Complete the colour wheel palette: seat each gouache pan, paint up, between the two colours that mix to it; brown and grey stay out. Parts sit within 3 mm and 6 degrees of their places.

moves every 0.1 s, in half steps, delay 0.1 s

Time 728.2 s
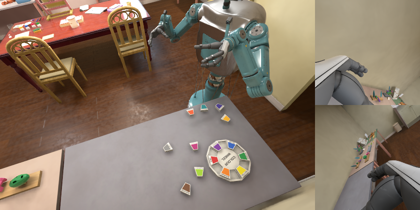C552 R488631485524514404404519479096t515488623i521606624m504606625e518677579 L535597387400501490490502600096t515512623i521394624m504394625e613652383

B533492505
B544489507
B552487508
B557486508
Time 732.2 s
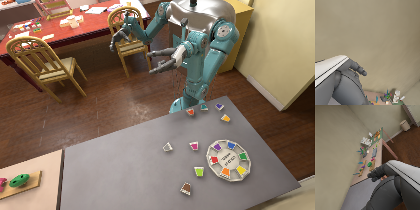C552 R432616456530514406406520473096t515488623i521606624m504606625e459660553 L487584361401507492492502600056t515502624i516405625m506456574e541654388

L519532504501530478500t500488500i500506500e553494460
L520536507500532477500t500495500i500506500e541500476
L518540509498532476500t500496500i500505500
L518540509495532476500t500488500i500514500m500500498
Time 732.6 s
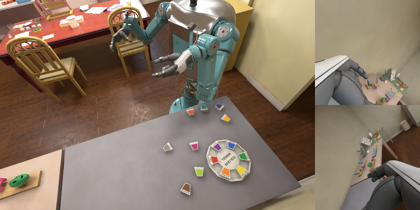C552 R432616456530514406406520473096t515488623i521606624m504606625e459660553 L491593364404524514515501599042t515493624i516414625m506456574e551654381

L518540509494532478500t500496500i500504500m500501500e546502482
L518540509494530478500t500501500i500498500m500500501e568496473
L517540508492530477500e580490470
L518540509491532478500e568492479
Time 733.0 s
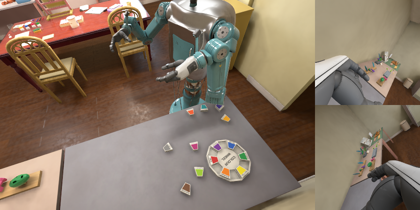C552 R433616456530514406406519473096t515488623i521606624m504606625e459660553 L495602366415541533537502593037t515489624i516417625m506456574e564654377

L517542510490532480500
L514542511488532479500
L514540511487530480500e550488487
L517540510487530480500e552486487
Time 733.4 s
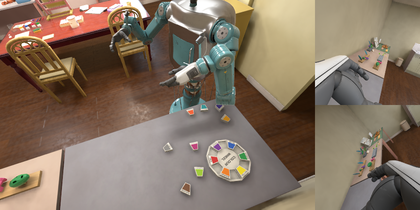C552 R432616456530514406406520473096t515488623i521606624m504606625e459660553 L499612369432556548558502581039t515490624i516416625m506456575e574653374

L519542512486530482500
L516542512485532484500
L514542511483532482500
L516540512482530484500e533486492
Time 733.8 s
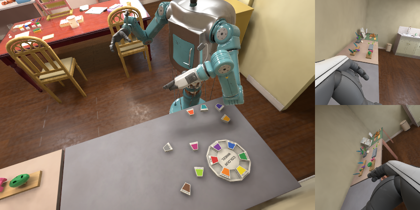C552 R432616456530514406406520473096t515488623i521606624m504606625e459660553 L504621372453570554576501565039t515490624i516416625m506456575e580651373

L518540513481530486500e542484491
L518542513481530488500e531490496
L515542514481532488500e517498500
L515542514480532490500e510500503
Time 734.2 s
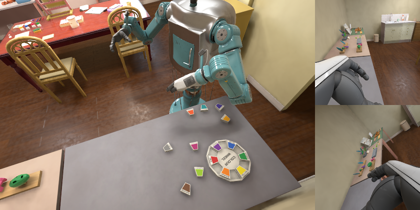C552 R433616456530514406406520473096t515488623i521606624m504606625e459660553 L508631375472581552589501546039t515490624i516416625m506456575e587649373

L516542515480530490500e512502504
L518542516479530492500e512504504
L516542515478530493500e512504507
L516542515476530495500e514506508
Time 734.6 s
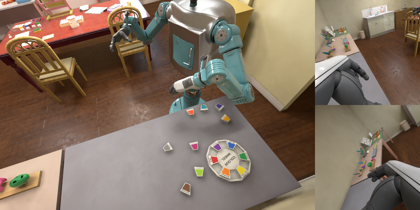C552 R433616456530514406406520473096t515488623i521606624m504606625e459660553 L512641378488590542597501524039t515490624i516416625m506456575e590650374

L514532511481524496500
L508516506
hold
hold
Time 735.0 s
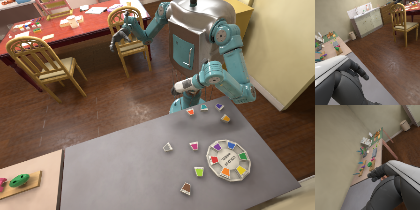C552 R433616456530514406406520473096t515488623i521606624m504606625e459660553 L515645379494593535599501513039t515490624i516416625m506456575e591651375

L508518506491514498500
L515536514481526498500
L518544516477530500500
L520544517477532500500
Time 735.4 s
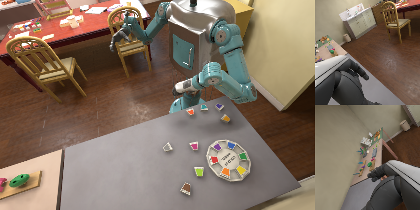C552 R433616456530514406406519473096t515488623i521606624m504606625e459660553 L517651381499597525600501498039t515490624i516416625m506456575e594652377

L520542517477532500500
L521542516478530503500
L521544516478530506500
L520544517478532506500
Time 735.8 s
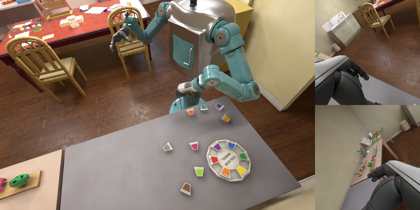C552 R433616456530514406406519473096t515488623i521606624m504606625e459660553 L522661384501600508597501475039t515490624i516416625m506456575e600655382

L522544517478532506500
L522544517478530509500e533516540
L522544517478530509500e536518545
L522544517480532510500
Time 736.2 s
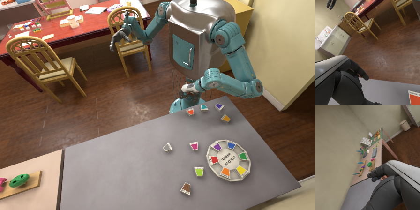C552 R433616456530514406406519473096t515488623i521606624m504606625e459660553 L526671387495600492588501453039t515490624i516416625m506456575e608658390

L524544515480532513500
L524546515480530513500
L524544515482530514500
L522544514484532515500
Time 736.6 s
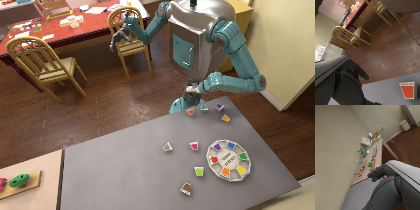C552 R433616456530514406406520473096t515488623i521606624m504606625e459660553 L531680390482596481575501434039t515490624i516416625m506456575e618659401

L523546512484532515500
L525546514484532518500
L525546514486532519500
L525546514487530518500e528494549
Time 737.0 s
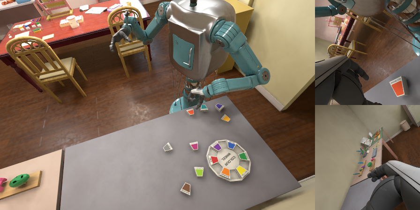C552 R433616456530514406406519473096t515488623i521606624m504606625e459660553 L535690393464590476557501418039t515490624i516416625m506456575e626657412

L523546512488530519500e522494544
L524544511487532520500e519492534
L523536510489532522500e515490524
L517528508492530521500e509494514
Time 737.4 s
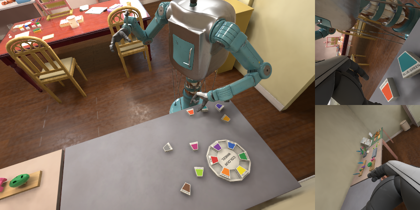C552 R433616456530514406406520473096t515488623i521606624m504606625e459660553 L540699395446582479537501407039t515490624i516416625m506456575e630656420

L512522504494524515500
L508520503494516511500
L504512501498508506500
L502504501
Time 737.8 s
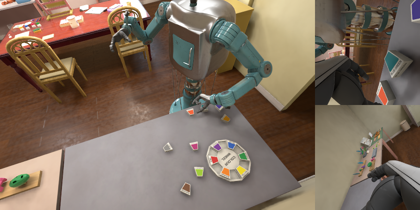C552 R433616456530514406406520473096t515488623i521606624m504606625e459660553 L541703396436575484525500403039t515490624i516416625m506456575e630656421

hold
hold
L492510497
L485520494498502499500
L478528493
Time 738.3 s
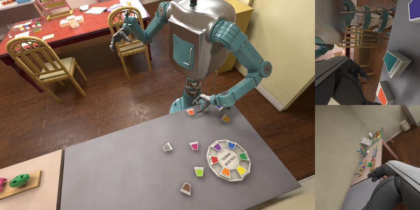C552 R433616456530514406406519473096t515488623i521606624m504606625e459660553 L540704396437576484524500403039t515490624i516416625m506456575e629657420

L473532492
L478528493
L484518495t500497500i500503500
L491510498t500492500i500509500
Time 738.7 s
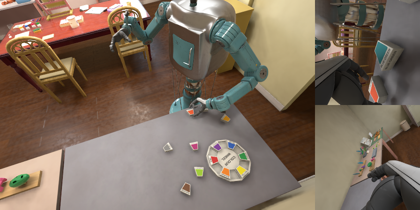C552 R433616456530514406406520473096t515488623i521606624m504606625e459660553 L535710394437576484523500403039t515490624i516416625m506456575e624661417

L496506499t500488500i500512500
Lt500489500i500512500
Lt500490500i500510500
Lt500500499i500502499m500500499
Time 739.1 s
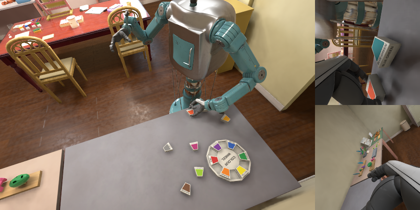C552 R433616456530514406406519473096t515488623i521606624m504606625e459660553 L534711394437576484524499403025t515482625i515426626m506456575e624661417

Lt501496499i501506499m500500497
Lt501491498i501510498
L500488500501500498500i501509498m500500497
L498476499501498498500t501488498i501511498m500500497
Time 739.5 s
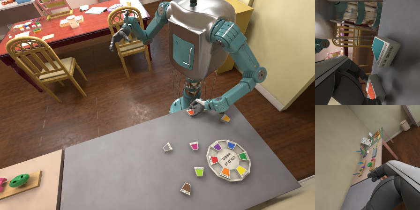C552 R433616456530514406406519473096t515488623i521606624m504606625e459660553 L534710394437576484524500403025t515482624i516427625m506456571e624661417

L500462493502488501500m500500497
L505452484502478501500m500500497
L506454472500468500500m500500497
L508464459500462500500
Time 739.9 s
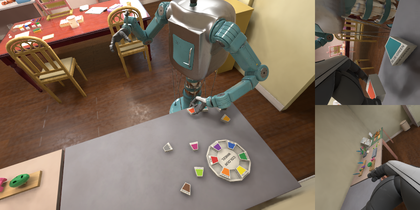C552 R433616456530514406406519473096t515488623i521606624m504606625e459660553 L535701390440576476538500408025t515482624i516427625m506456568e627659419

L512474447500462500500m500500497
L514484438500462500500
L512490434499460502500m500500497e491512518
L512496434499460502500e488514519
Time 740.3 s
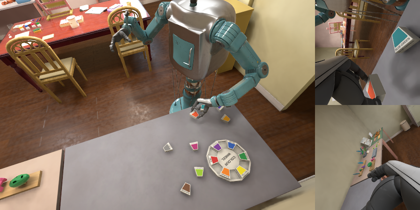C552 R433616456530514406406520473096t515488623i521606624m504606625e459660553 L538697377450576459563501422025t515482624i516427625m506456564e627659423

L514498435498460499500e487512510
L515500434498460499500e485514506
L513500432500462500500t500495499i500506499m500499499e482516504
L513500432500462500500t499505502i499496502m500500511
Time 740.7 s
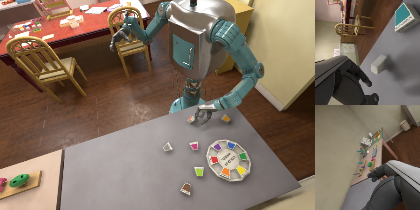C552 R433616456530514406406520473096t515488623i521606624m504606625e459660553 L542697362464576446583500444008t516471622i517439623m506456563e624662425

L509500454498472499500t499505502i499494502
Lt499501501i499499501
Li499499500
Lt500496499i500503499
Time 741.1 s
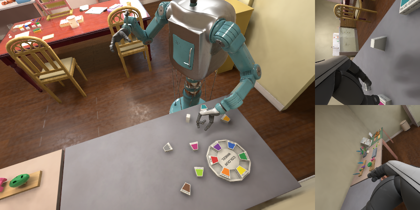C552 R433616456530514406406520473096t515488623i521606624m504606625e459660553 L543697356471576442589499455012t515473624i515435625m506456574e622664425

L500500500500500500500t500499500i500499500
L499500502500496500500t500506500i500493500
L494500505500486500500t500512501i500487501
L492500507500484500500t500517500i500483500e504498511
Lt500514500i500487500e537468478
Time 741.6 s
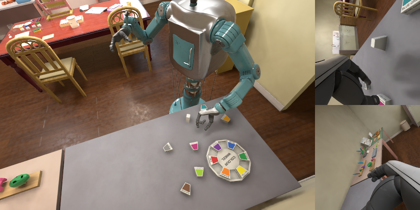C552 R433616456530514406406519473096t515488623i521606624m504606625e459660553 L543697356475576440592500461023t515480624i515426626m506456574e622664427

Li500492500e556442452
Le556432442
Le547428438
Le537428438
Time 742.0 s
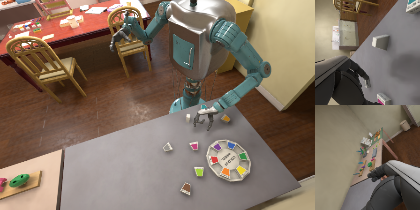C552 R433616456530514406406519473096t515488623i521606624m504606625e459660553 L543697357476576440593499462040t515491624i515416626m506456574e633651415

Le528430439
Le517434440
Le511438446
Le504444451
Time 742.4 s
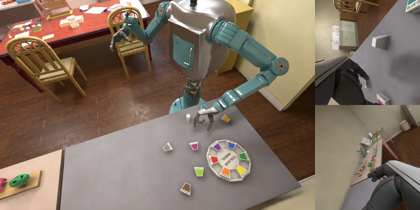C552 R433616456530514406406520473096t515488623i521606624m504606625e459660553 L543697357476576440593499462040t515491624i515415626m506456574e637636402

Le500452457
Le498458463
Le496464469
Le495470474
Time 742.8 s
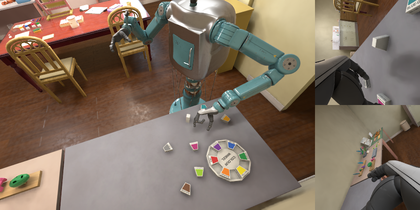C552 R433616456530514406406519473096t515488623i521606624m504606625e459660553 L543697357476576440592499462040t515491624i515415626m506456574e637627394

L495500506500490500500e500512507
L488500513500474500500e502572554
L482498521500462500500e493610582
L478498526500460500500e476616589
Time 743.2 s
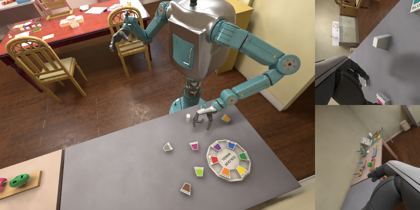C552 R433616456530514406406519473096t515488623i521606624m504606625e459660553 L541697358484576437597499474040t515491624i515415626m506456574e636639403

L475498524500460500500
L475500524500460500500
L476500525500462500500
L476500525500462500500
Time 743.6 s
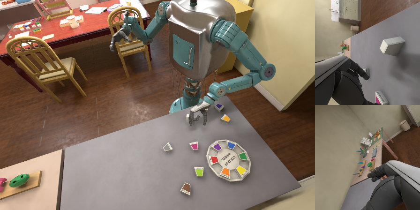C552 R433616456530514406406519473096t515488623i521606624m504606625e459660553 L537697364503576435600499504040t515491624i515415626m506456574e625661420

L478500523500460500500
L478500523500460500500
L478500523500462500500e420544553
L478500523500462500500e431532526
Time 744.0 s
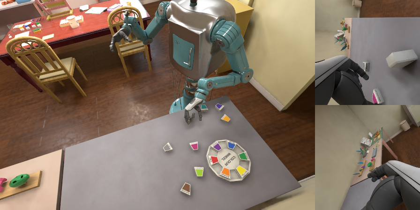C552 R433616456530514406406519473096t515488623i521606624m504606625e459660553 L533697369521577439594500533040t515491624i515415626m506456574e608673434

L476500522500460500500e438524503
L477500520500460500500e439520492
L479500522500462500500e440518487
L479500522500462500500e439516482
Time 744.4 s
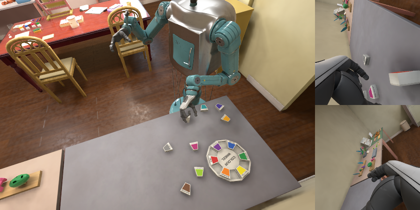C552 R433616456530514406406519473096t515488623i521606624m504606625e459660553 L528697374538577448581500559040t515491624i515415626m506456574e594678434

L477500520500460500500e435512476
L477502520500460500500e433508482
L479504522500462500500e430506503
L479506522500462500500e428504519
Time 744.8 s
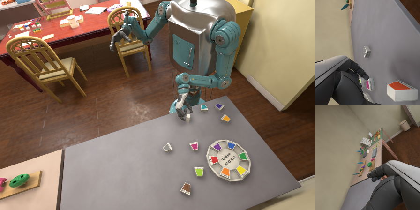C552 R433616456530514406406519473096t515488623i521606624m504606625e459660553 L524697379551577461560500580040t515491624i515415626m506456574e580680431

L480512520500460500500e431500518
L482516517500460500500e440496500
L487516510501468498500e456496485
L492514507500478500500e472498484
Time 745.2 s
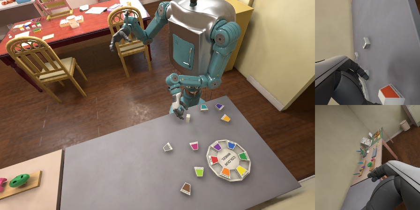C552 R433616456530514406406519473096t515488623i521606624m504606625e459660553 L520700384560577478534500594040t515491624i515415626m506456574e567680432

L495512504500486500500e486498492
L499506502
hold
hold
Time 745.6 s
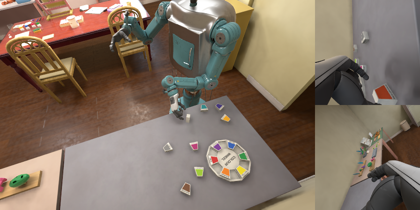C552 R433616456530514406406519473096t515488623i521606624m504606625e459660553 L520702385562576483526500597040t515491624i515415626m506456574e565679431

L501502498
L508510496
L516520495
L523528492502500501500
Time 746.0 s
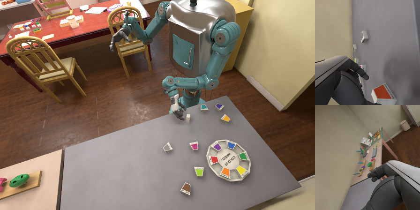C552 R433616456530514406406520473096t515488623i521606624m504606625e459660553 L521704384562576483526500596040t515491624i515415626m506456574e567679431

L526532492
L522526494
L515518496t500496500i500502500
L510512497t500490500i500508500
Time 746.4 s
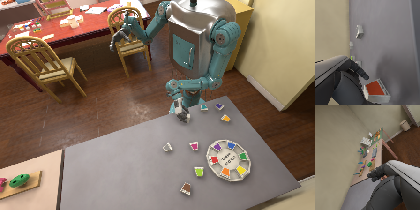C552 R433616456530514406406519473096t515488623i521606624m504606625e459660553 L526709383562577484526500597039t515490624i515416626m506456574e572680432

L505508496t500487500i500511500
Lt500489500i500512500
L500500500t500491500i500512500
Lt500492500i500512500
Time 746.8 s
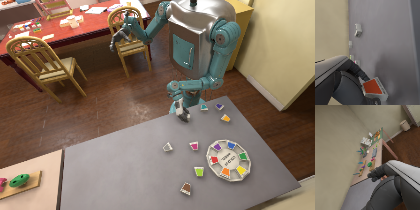C552 R433616456530514406406519473096t515488623i521606624m504606625e459660553 L526710382562577484526500596021t515478624i515428626m506456574e573680431

Lt500501500i500502499
L500498500t501497499i501505498m500500499
L502490501t501492498i501508497m500500497
L500476503499500502500t501490498i501509498
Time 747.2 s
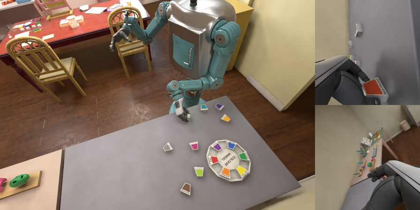C552 R433616456530514406406519473096t515488623i521606624m504606625e459660553 L527709383562577484526500597020t515479624i515431625m506456573e573680432

L502462501502500511500t501489498i501510498m500500497
L503452500504500521500m500500497
L506456499508500529500m500500497
L506464499510500533500m500500497
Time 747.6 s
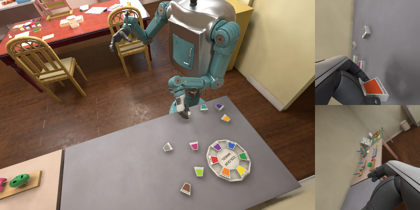C552 R433616456530514406406519473096t515488623i521606624m504606625e459660553 L527701383550585486526500596019t515478624i515431625m506456569e576680432

L507474498509500534500
L507482498509500534500m500500497
L507488498509500534500e537498510
L507494498510500537500t500489498m500500497e543496510
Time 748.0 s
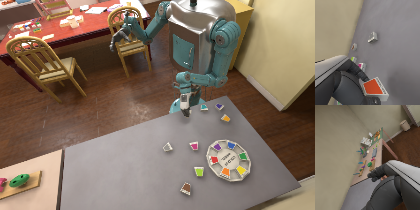C552 R433616456530514406406520473096t515488623i521606624m504606625e459660553 L527697383526596493527500596020t515478624i515431625m506456566e582680435

L507498498510500537500e557494498
L507498498509500534500e567488480
L507500498509500534500m500499498e576482472
L507500498511500536500e581476476
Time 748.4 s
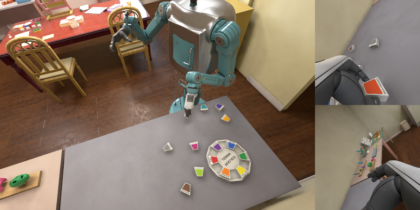C552 R433616456530514406406519473096t515488623i521606624m504606625e459660553 L527697382499600500527500596019t515478624i515431625m506456563e596677432

L507500498510500537500
L507500498510500537500
L508502499511500536500
L507504498511500536500
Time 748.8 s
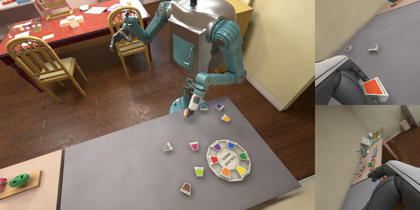C552 R433616456530514406406519473096t515488623i521606624m504606625e459660553 L528696382472596508527500596020t515478624i515431625m506455562e610672435

L507506498510500537500e553470522
L506508499510500537500
L506514499508500536500
L506520499508500536500
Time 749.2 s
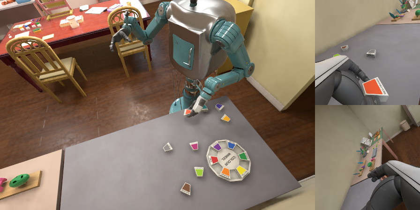C552 R433616456530514406406519473096t515488623i521606624m504606625e459660553 L528698382448584514527500596020t515478624i515431625m506455562e620665440

L506528499511500536500
L504532498511500536500
L504532498507500528500
L504528498504500518500
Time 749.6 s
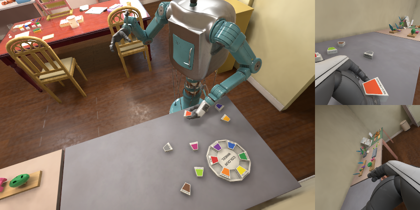C552 R433616456530514406406519473096t515488623i521606624m504606625e459660553 L529704382429568520527500596020t514478624i515431625m506455562e627660438

L501518498503500510500
hold
hold
hold
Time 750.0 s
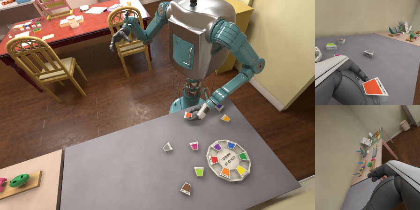C552 R433616456530514406406519473096t515488623i521606624m504606625e459660553 L529706382426564521527500596020t514478624i515431625m506455562e628659436

L500508500
L500518500
L500524500
L500524500
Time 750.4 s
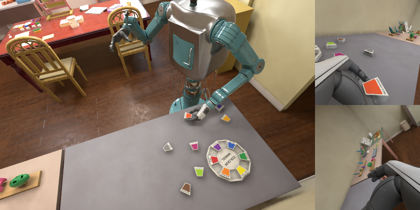C552 R433616456530514406406519473096t515488623i521606624m504606625e459660553 L529709382426564521527500596020t514478624i515431625m506455562e628660435

L500520500
L500516500t501492499i501508499
L500510500t500497500i500503500
L500506500t500501500i500499500
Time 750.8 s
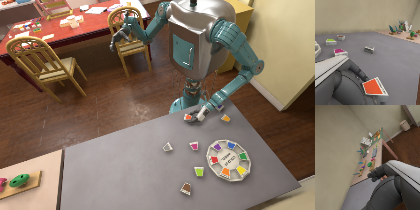C552 R433616456530514406406519473096t515488623i521606624m504606625e459660553 L529713382426564521527500596020t514478624i515430626m506455562e627660435

Lt500501500
Lt500502500i500498500
L500500500t500502500i500498500
Lt500505500i500494500m500501502
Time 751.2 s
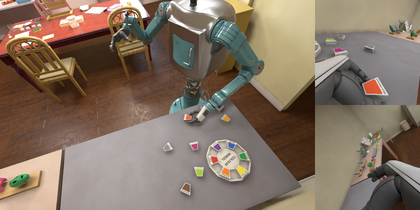C552 R433616456530514406406519473096t515488623i521606624m504606625e459660553 L529713382426564521527500596024t514480624i515428626m506455562e627660434

Lt500510500i500489500m500501506
Lt501509500i500490500m500500507
Li500493500m500500506
Lm500500506
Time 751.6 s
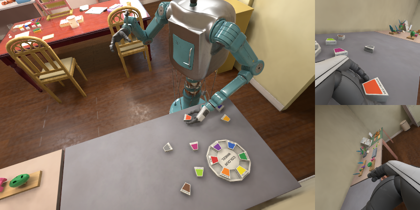C552 R433616456530514406406519473096t515488623i521606624m504606625e459660553 L529713382426564521527500596038t515490625i515417626m506456569e627660434

hold
L500494500
L500484500m500500501
L500470500498504496500
